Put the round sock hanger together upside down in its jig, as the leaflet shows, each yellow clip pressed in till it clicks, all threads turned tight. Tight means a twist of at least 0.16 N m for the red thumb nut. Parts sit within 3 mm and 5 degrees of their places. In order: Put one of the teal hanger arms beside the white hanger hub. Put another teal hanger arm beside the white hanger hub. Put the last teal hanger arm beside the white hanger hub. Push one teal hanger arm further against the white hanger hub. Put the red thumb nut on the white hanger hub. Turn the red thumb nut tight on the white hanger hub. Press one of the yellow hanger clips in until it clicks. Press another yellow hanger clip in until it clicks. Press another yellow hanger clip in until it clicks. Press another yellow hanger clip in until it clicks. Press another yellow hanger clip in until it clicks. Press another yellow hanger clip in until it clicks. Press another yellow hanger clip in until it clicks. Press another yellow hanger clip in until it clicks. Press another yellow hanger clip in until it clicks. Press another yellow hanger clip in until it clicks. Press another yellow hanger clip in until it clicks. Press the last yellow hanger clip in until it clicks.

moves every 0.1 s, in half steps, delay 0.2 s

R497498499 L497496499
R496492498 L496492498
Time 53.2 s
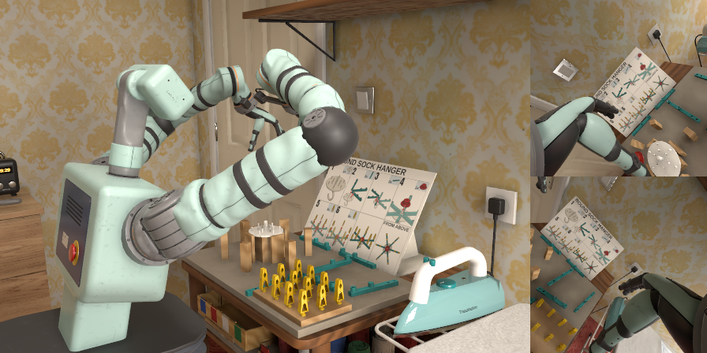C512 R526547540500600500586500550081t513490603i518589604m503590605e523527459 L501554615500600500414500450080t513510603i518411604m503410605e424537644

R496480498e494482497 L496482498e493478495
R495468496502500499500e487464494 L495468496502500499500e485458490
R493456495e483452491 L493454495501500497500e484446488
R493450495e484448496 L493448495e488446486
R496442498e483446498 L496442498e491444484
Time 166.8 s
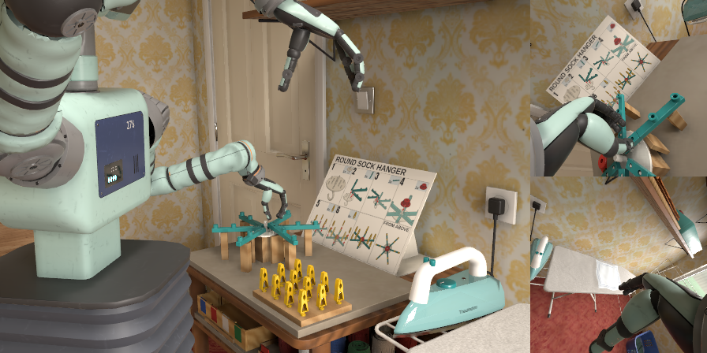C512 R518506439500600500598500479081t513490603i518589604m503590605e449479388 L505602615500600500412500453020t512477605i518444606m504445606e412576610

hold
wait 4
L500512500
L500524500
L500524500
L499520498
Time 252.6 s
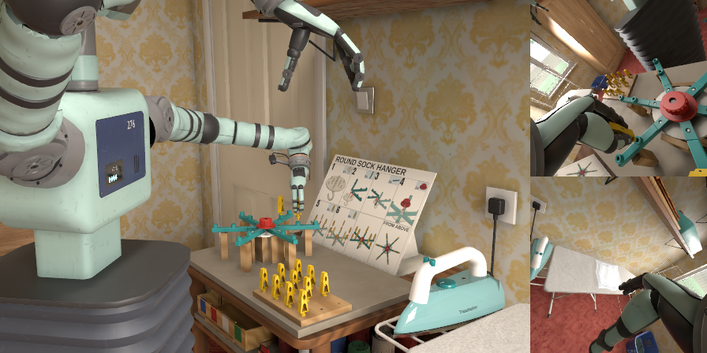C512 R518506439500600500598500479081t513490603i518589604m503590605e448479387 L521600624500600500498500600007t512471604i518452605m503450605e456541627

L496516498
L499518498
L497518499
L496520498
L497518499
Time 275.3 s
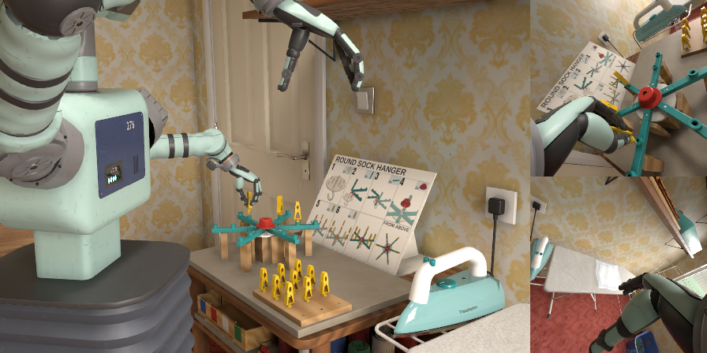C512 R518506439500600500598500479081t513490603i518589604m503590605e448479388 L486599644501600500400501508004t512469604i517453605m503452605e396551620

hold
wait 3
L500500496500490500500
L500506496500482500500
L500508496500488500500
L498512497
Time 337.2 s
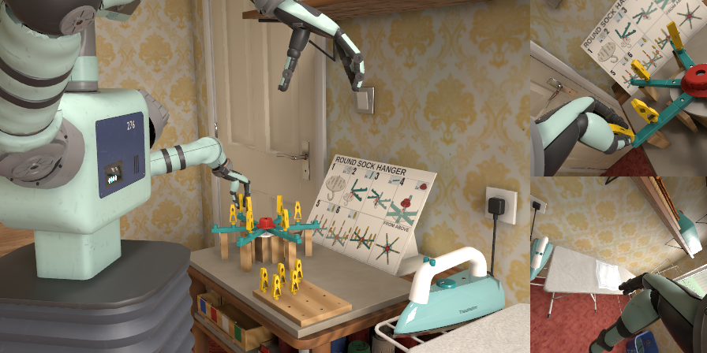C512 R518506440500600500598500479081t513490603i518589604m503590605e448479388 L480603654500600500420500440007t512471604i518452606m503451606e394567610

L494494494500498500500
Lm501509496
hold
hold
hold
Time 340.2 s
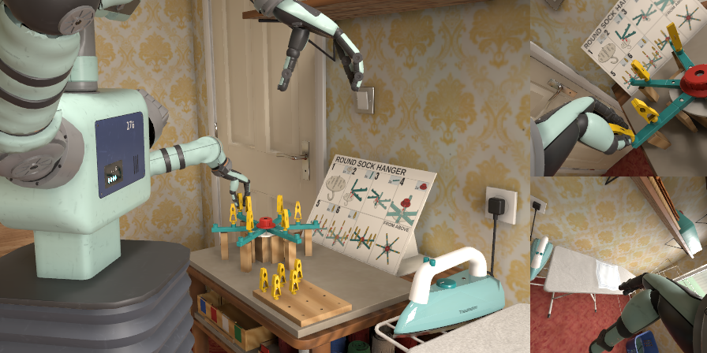C512 R518506439500600500598500479081t513490603i518589604m503590605e448479388 L480603654500600500420500441007t512472604i518453606m504451605e394566610

L499470498t500501500i500498500m500498500
L501442497500502500500t500502500i500497500m500497500e497474515
L510416497500512500500t501506500i500492500m500494500e501456530
L519400494500524500500t501505500i500493499e507440540
L531402478500532500500t501503500i500496499
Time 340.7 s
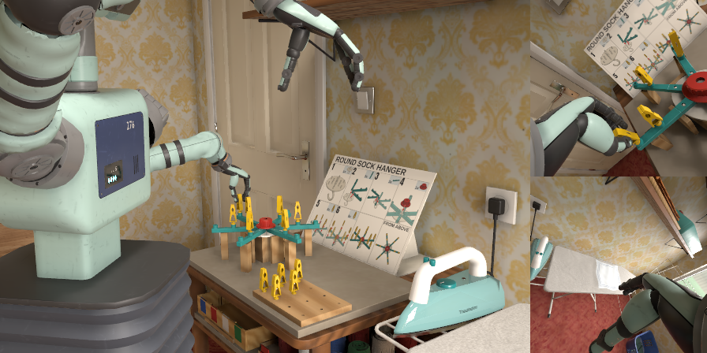C512 R518506439500600500598500479081t513490603i518589604m503590605e448479388 L480597654500600500419500441013t512475605i518450606m503448605e394563612

L538410458500534500500t501500500
L543426434500536500500t500499500
L545444417500536500500
L543462406497536499500
L543474402497536499500e533490518
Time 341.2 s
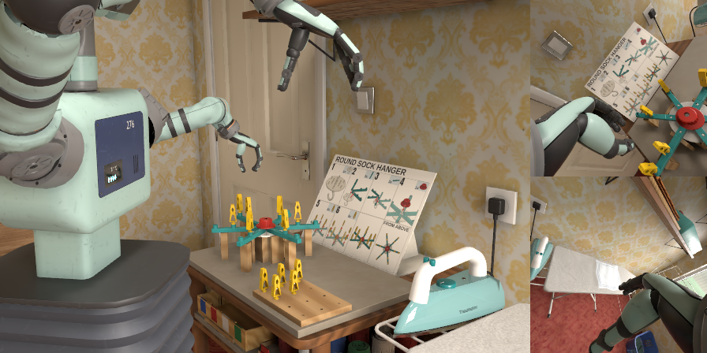C512 R518506440500600500598500479081t513490603i518589604m503590605e448479388 L489573645500600501406500467022t513479605i518443605m503443605e398548622

L541488398499536498500
L538498398499536498500
L535506397497536499500
L534514395498536501500
L533520396499536498500
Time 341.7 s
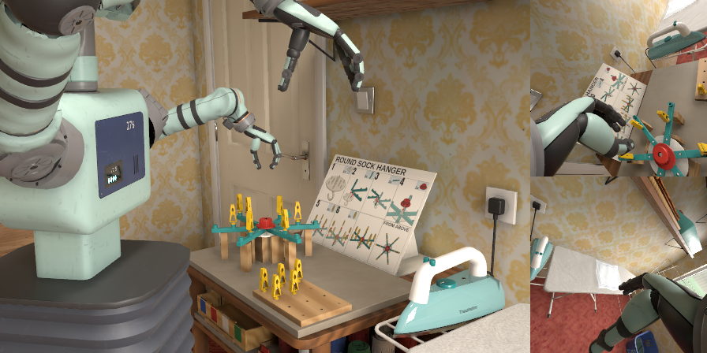C512 R518506439500600500598500479081t513490603i518589604m503590605e448479388 L500568618500600501400500500022t513478605i518443605m503443605e407544627

L531526397499536498500e561510509
L527532399497536499500e566510506
L526538400497536499500e565512504
L522544402499536498500e567516501
L519550404499536498500e569522495
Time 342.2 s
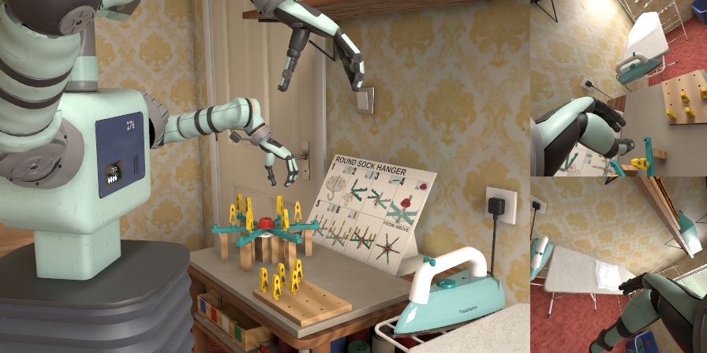C512 R518506439500600500598500479081t513490603i518589604m503590605e448479388 L509575590499600501406499534022t513478605i518443605m503443605e423543630

L516558408497536499500e567534489
L513564414496536498500e560548480
L507574420496536498500e549564472
L502580427499536498500e537574465
L496586440499536498500
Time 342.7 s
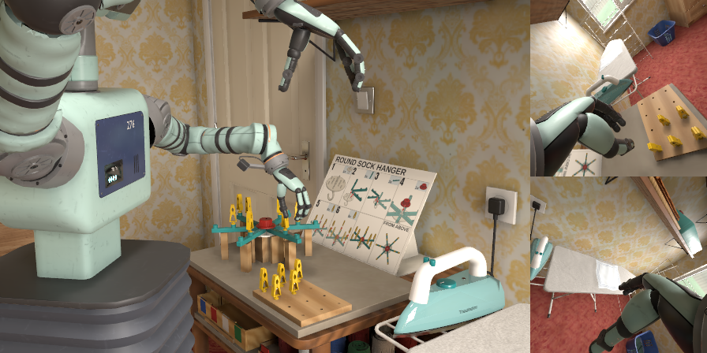C512 R518506439500600500598500479081t513490603i518589604m503590605e448479388 L515591565499600501423499564022t513478605i518443605m503443605e442550628

L491590452499534498500
L488584468499524498500
L490568483499514498500
L494554494
L496540498500502500500e492528482
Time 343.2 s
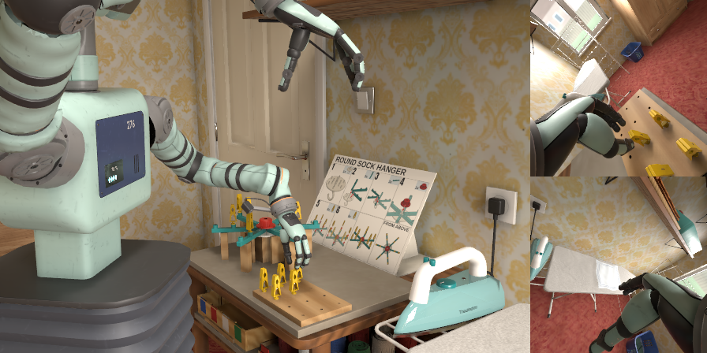C512 R518506439500600500598500479081t513490603i518589604m503590605e448479388 L514615551500600500445500584022t513478605i518443605m503443605e447568619

L497520499
L499504498
hold
hold
hold
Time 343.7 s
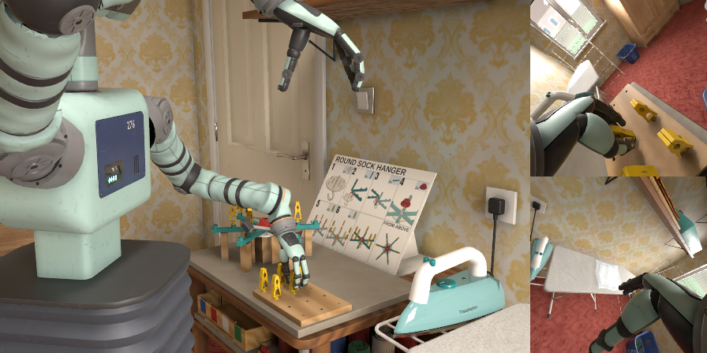C512 R518506439500600500598500479081t513490603i518589604m503590605e448479388 L513625550500600500448500586022t513478605i518443605m503443605e446573615

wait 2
L498498501
Lt500497500i500502500m500503500
L498498501t500495500i500504500m500505500
L497500502t500495500i500504500m500505500
Lt500495500i500504500m500505500
L498498501t500495500i500505500m500505500
Lt500495500m500505500
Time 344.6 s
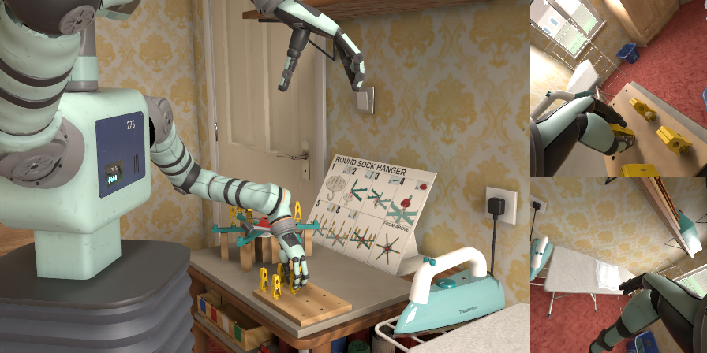C512 R518506439500600500598500479081t513490603i518589604m503590605e448479388 L513625551500600500448500585013t513473605i518447605m503448605e445573615

Lt500499500i500501500m500501500
Lt500492497i499504498m500502498
L500494500t501485494i499508497m500504497
L507476505t502482493i499510496m500506497
L516456516
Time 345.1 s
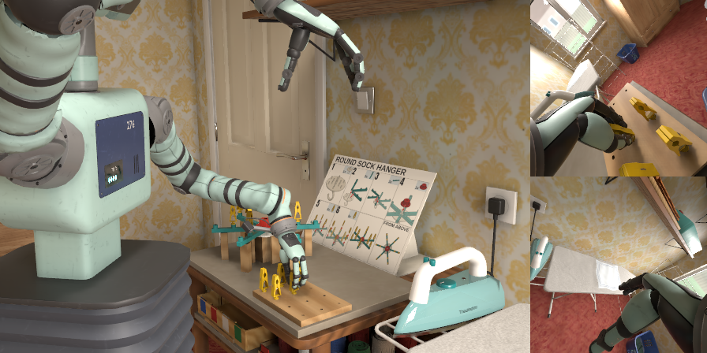C512 R518506439500600500598500479081t513490603i518589604m503590605e448479388 L513625551500600500448500585008t513471605i518450605m503451605e445573615

L532448539i500511496m501507497
L545446562
L546448580t501484494e514454524
L539452588e505458520
L529458592e499460519
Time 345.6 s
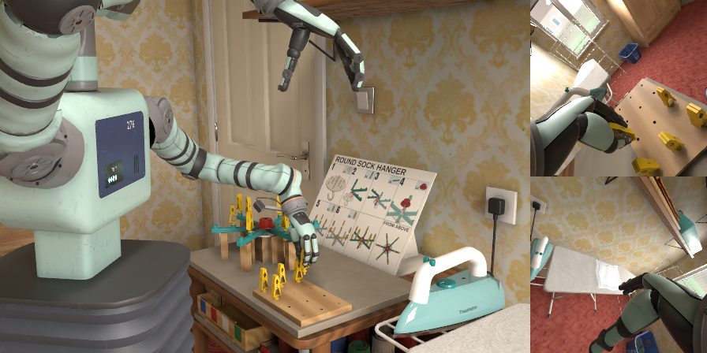C512 R518506439500600500598500479081t513490603i518589604m503590605e448479388 L522613562500600500448500585007t513470604i518450605m504451605e450564620

L525460596e497466515
L520464599
L515468599500498500500
L512470601500490500500
L510472602503484501500
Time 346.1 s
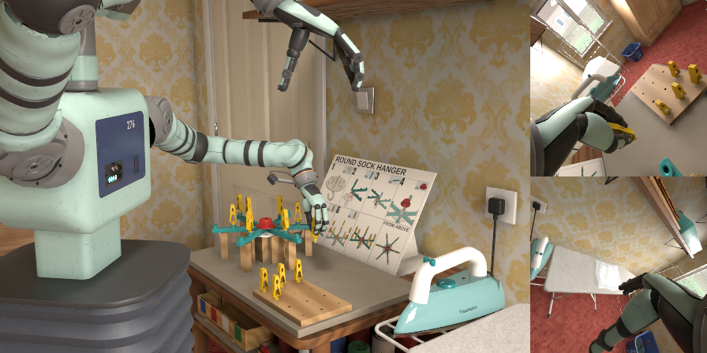C512 R518506439500600500598500479081t513490603i518589604m503590605e448479388 L530603588500600499448501585007t513470604i519450605m504451605e450554625

L506474603503480501500
L500476604502478499500
L497478603502478499500
L493482605503478501500
L489484605503478501500
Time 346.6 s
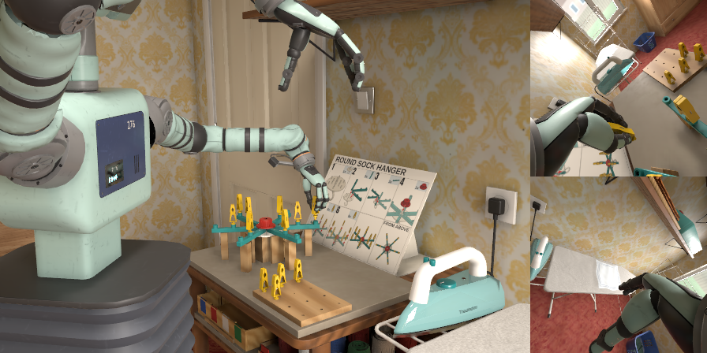C512 R518506439500600500598500479081t513490603i518589604m503590605e448479388 L533596617501600499435501576007t513470604i519450605m504451605e448548628

L485486603503478501500
L475492602503478501500
L463498597503478501500
L445510577503478501500
L431520553503480501500
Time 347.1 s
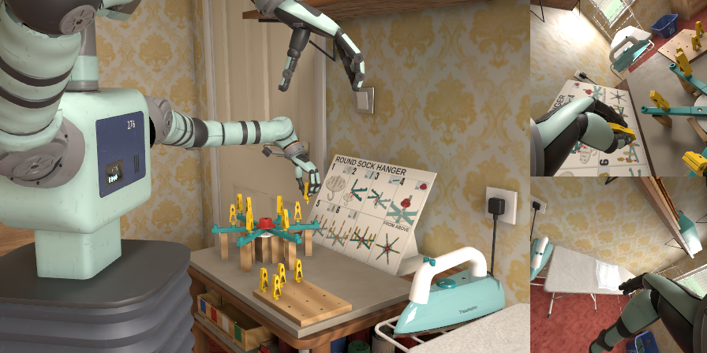C512 R518506439500600500598500479081t513490603i518589604m503590605e448479388 L529593646501600499421501561007t513470604i519450605m504451605e448545628

L442522524503486501500
L463520500501492502500
L482512492501496502500
hold
hold
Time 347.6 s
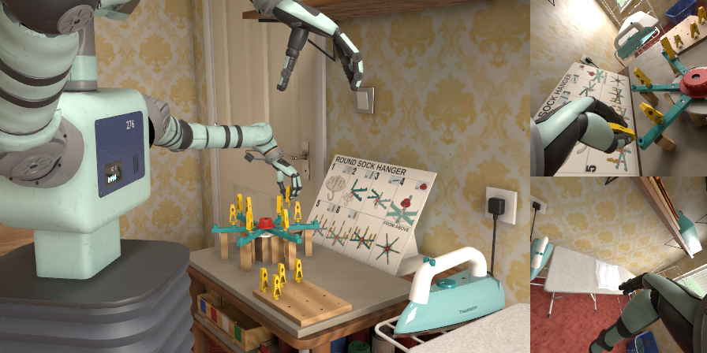C512 R518506439500600500598500479081t513490603i518589604m503590605e448479387 L516599656500600500413500550007t513470604i519450605m504451605e438546630

hold
Lt502483493
hold
hold
hold
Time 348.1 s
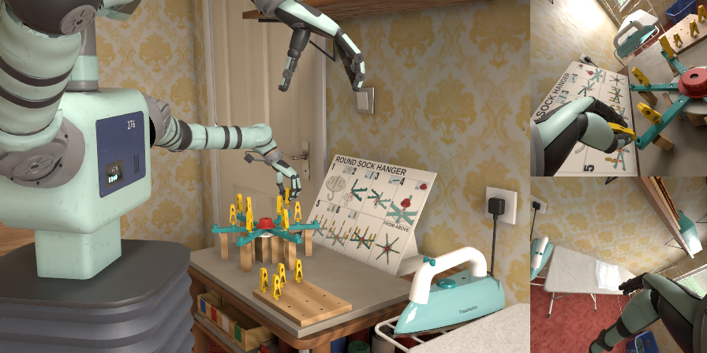C512 R518506439500600500598500479081t513490603i518589604m503590605e448479388 L516599656500600500413500550007t513470604i519450605m504451605e437546630

hold
L497502499500504500500
L497506502500506500500
L496510500500504500500
L497512499
L499516498
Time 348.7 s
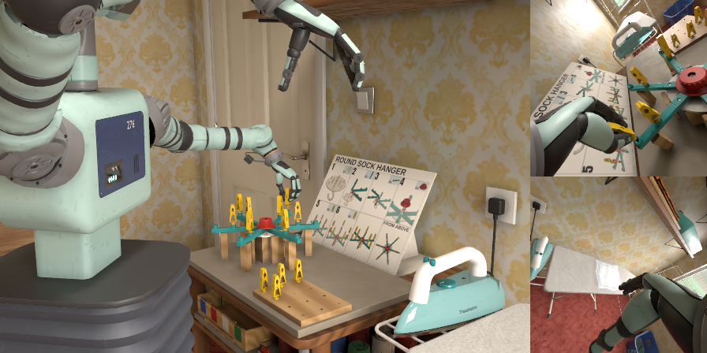C512 R518506439500600500598500479081t513490603i518589604m503590605e448479388 L516600656500600500414500552007t513470604i519450605m504451605e438547629

L498518497
L496516498
L497520499
L498520501
L497516502
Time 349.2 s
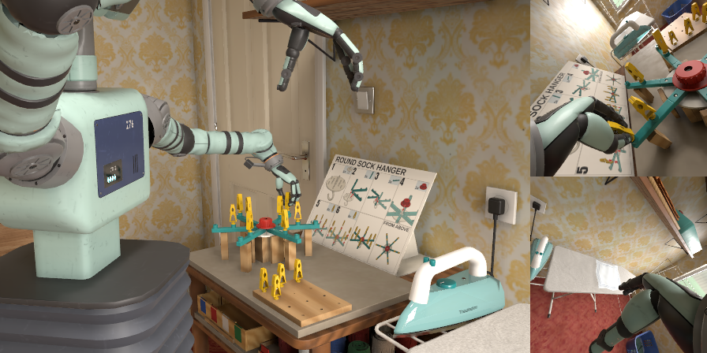C512 R517506439500600500598500479081t513490603i518589604m503590605e448479388 L516604656500600500415500552006t513470604i519451605m504451605e439549629

L497504502
L498492501
L498492501
hold
L496492498
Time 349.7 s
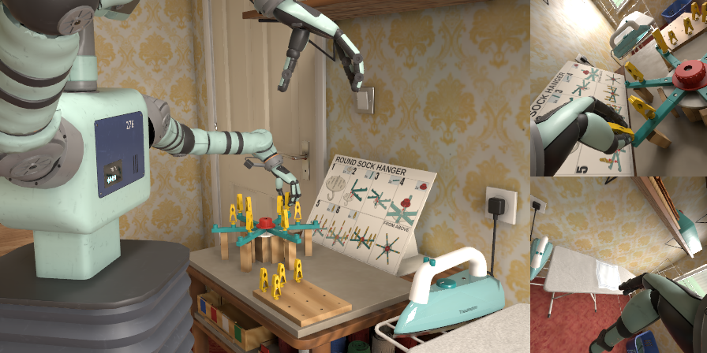C512 R518506439500600500598500479081t513490603i518589604m503590605e448479388 L516604656500600500415500552007t513470604i519451605m504451605e439549629

hold
hold
hold
L499498498
hold
L496498500500498500500
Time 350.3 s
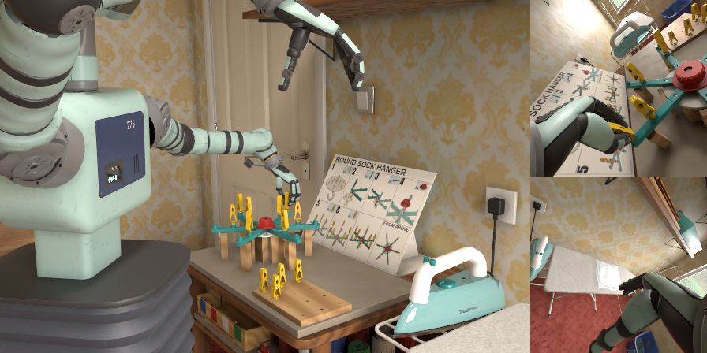C512 R518506439500600500598500479081t513490603i518589604m503590605e448479388 L516603656500600500415500552007t513470604i519451605m504451605e439549629

L494496501500496500500
L493496500500496500500
L493498500500496500500
L494496501
L496496500500498500500
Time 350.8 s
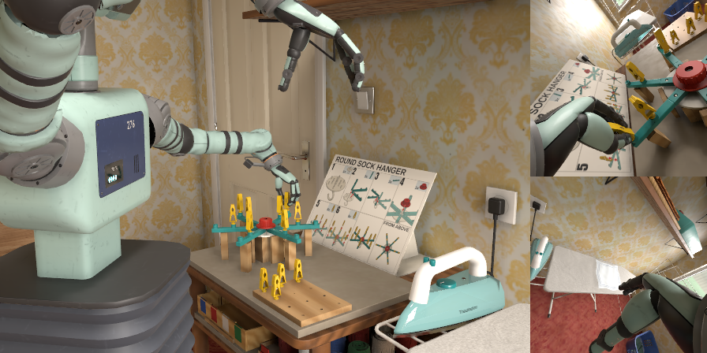C512 R518506439500600500598500479081t513490603i518589604m503590605e448479388 L515604656500600500414500550007t513470604i519451605m504451605e438549629

hold
hold
Lt501483494
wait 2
L499498498t500491497i499505498m500503498
Lt500500499i500501500m500501500
Lt500501500i500499500m500499500
L497494499t500501500i500498500m500498500
L497472499t500501500i500497500m500497500
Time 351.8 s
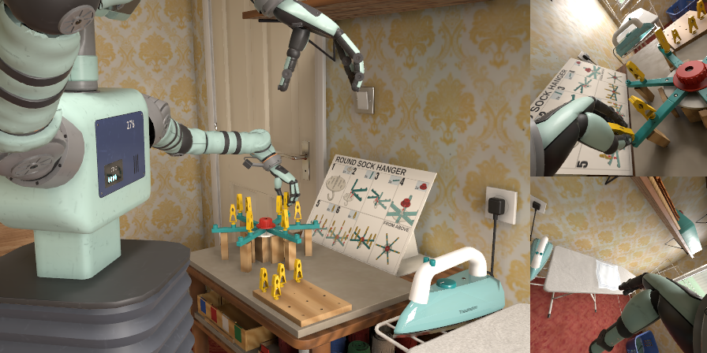C512 R518506439500600500598500479081t513490603i518589604m503590605e448479388 L515604656500600500413500549009t513472604i519450605m504451605e437549629

L497444495t500502500i500497500m500497500
L495422475500504500500t500505500i500496500m500495500e475450512
L493416451500508500500
L490430425500512500500i499497500
L488448406500512500500
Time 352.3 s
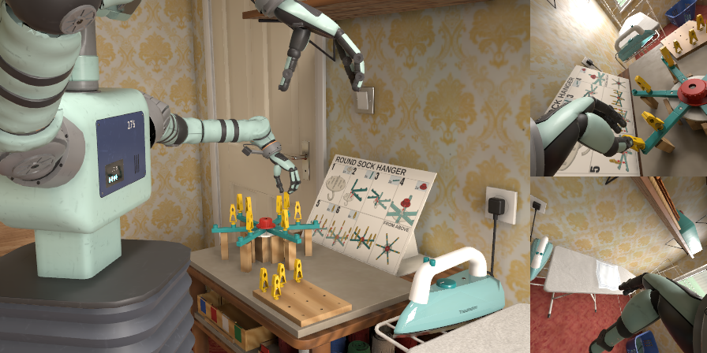C512 R518506440500600500598500479081t513490603i518589604m503590605e448479388 L514591653500600500414500551018t513476604i519446605m504446605e434542631

L489462396497512499500
L489472391497514499500
L488482390498514501500
L488488390498512501500e484486500
L487492388496512500500e491486501
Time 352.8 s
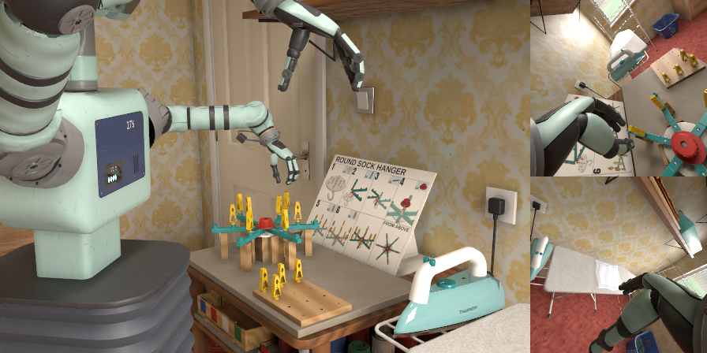C512 R518506439500600500598500479081t513490603i518589604m503590605e448479388 L512580626500600501420499560021t513478604i518443605m504444605e423534632

L487496388497512499500
L487500388497512499500
L487506388498514501500
L488512390498514501500
L488516390497512499500
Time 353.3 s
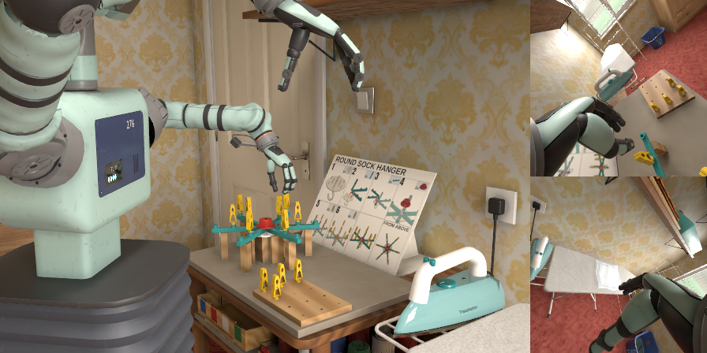C512 R518506439500600500598500479081t513490603i518589604m503590605e448479388 L508580596500600501427500569021t513478604i518443605m504444605e422531632

L489522391497512499500
L488528394497512499500
L487536401499512498500
L488540410499510498500e584490489
Re499502498 L488550419497510499500e563560489
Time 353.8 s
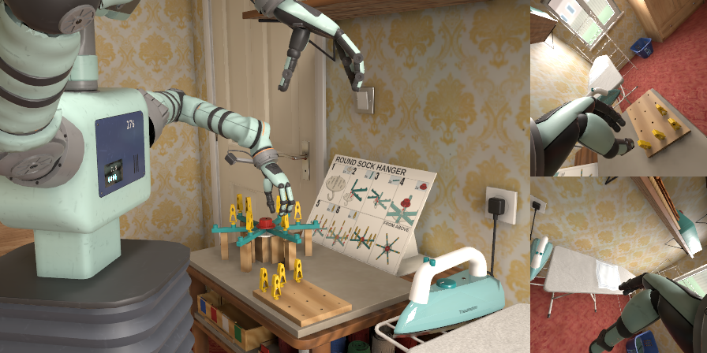C512 R518506439500600500598500479081t513490603i518589604m503590605e448479388 L505587567500600501436499577021t513478604i518443605m504444605e437525632

L490564423497512499500e542624485
L494578432497514499500e527640475
L494588448499512498500
L495586466499510498500
L496574484500506500500
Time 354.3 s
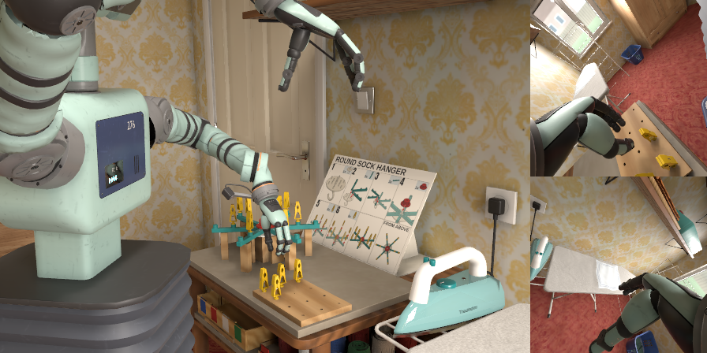C512 R518506439500600500598500479081t513490603i518589604m503590605e448479388 L503606547500600500444500583021t513478604i518443605m504444605e452544628

L497560495500504500500
L498546497
L497528499
hold
hold
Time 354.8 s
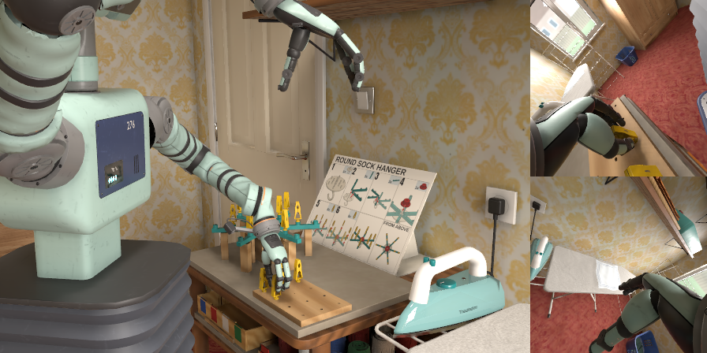C512 R518506439500600500598500479081t513490603i518589604m503590605e448479388 L503624544500600500448500586021t513478604i518443605m504444605e451561622

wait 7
L498498501
hold
hold
L499498498t500499500m500501500
L499500498t500495500i500504500m500505500
hold
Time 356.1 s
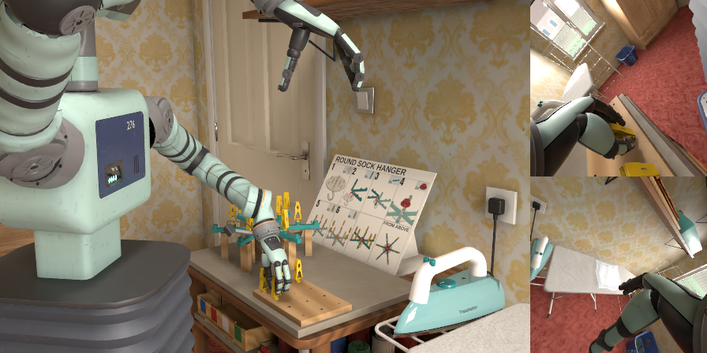C512 R518506439500600500598500479081t513490603i518589604m503590605e448479388 L503625544500600500448500586021t513478604i518443605m504444605e450562622

Lt500496500i500504500m499505500
Lt500496500i500504500m499505500
Lt500496500i500504500m500505500
Li500504500m500505500
L498492501i500501499m500501499
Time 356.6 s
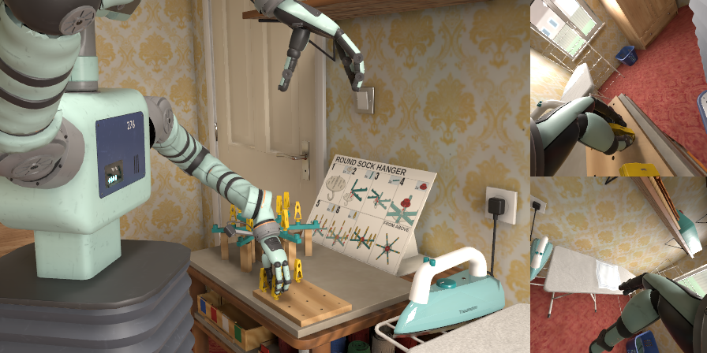C512 R518506439500600500598500479081t513490603i518589604m503590605e448479388 L503625544500600500448500586010t513472604i518449605m503451605e450562621

L499472503t500491497i500505498m500502498
L501450509t501484494i500508497m501504497
L508434530t501482493i499510497m501506498
L519428554m500507497e504406532
L526436573i499511496
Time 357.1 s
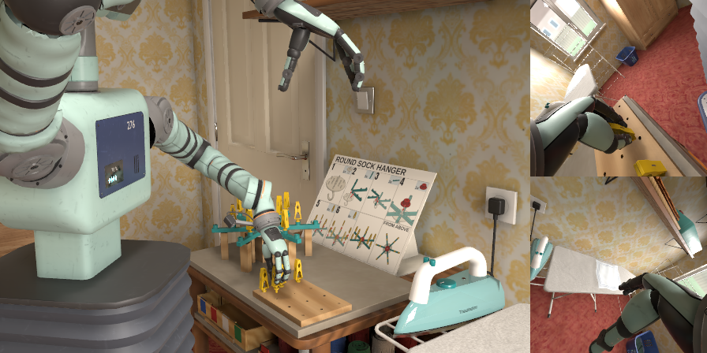C512 R518506439500600500598500479081t513490603i518589604m503590605e448479388 L503618546500600500448500586007t513470604i518450605m504451605e451557623

L529446583
L532454588m501507497
Re500500500 L534460591e489426504
Re500500500 L535466593502508499500e481468504
Re500500500 L534468596502518499500e481502504
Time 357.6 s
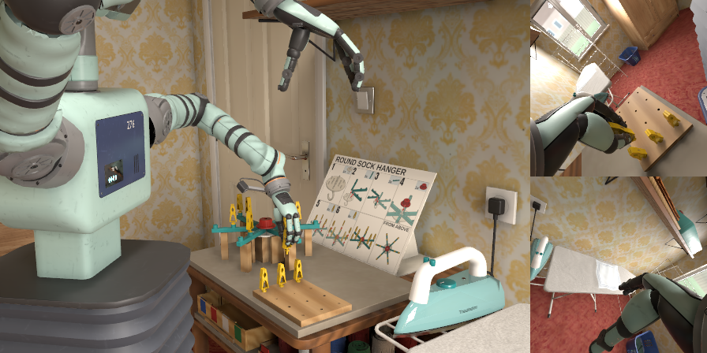C512 R518506439500600500598500479081t513490603i518589604m503590605e448479388 L511603567500600500448500586006t513470604i517450605m503451605e451528630

L532472597500524500500
L532476597500526500500
L534480596500528500500
L534482596503528501500
L535488597503526501500
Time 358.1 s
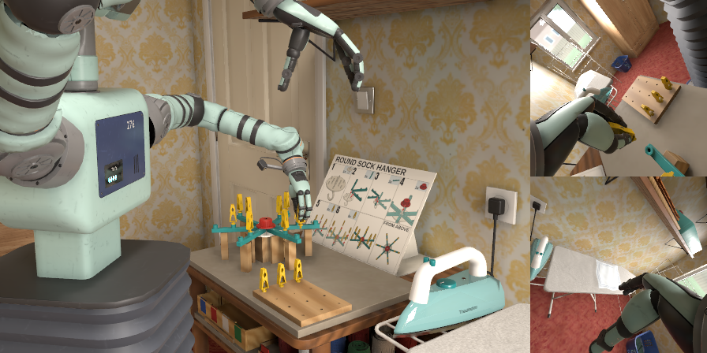C512 R518506439500600500598500479081t513490603i518589604m503590605e448479388 L522595594500600499466501594007t513470604i517450605m504451605e448528631

L533494598503526501500
L530504593503526501500
L529514583503526501500
L518524552503520501500
L506530522504510500500e541532474
